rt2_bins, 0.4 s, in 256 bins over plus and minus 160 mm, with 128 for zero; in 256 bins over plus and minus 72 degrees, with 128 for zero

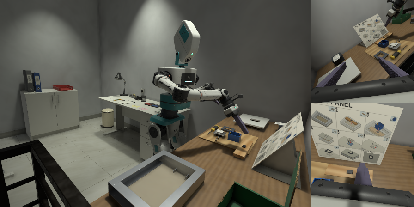R 619 -93 950, 64 2 -77, 3 -100 0, 0. L 309 406 1013, 85 -33 -42, -45 -86 -23, 128. Base. Camera 796 -1096 1296, -65 72 -23, 73 68 4

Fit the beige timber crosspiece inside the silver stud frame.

0 128 149 110 128 128 128 175 128 128 128 128 128 128 0 128 128 128
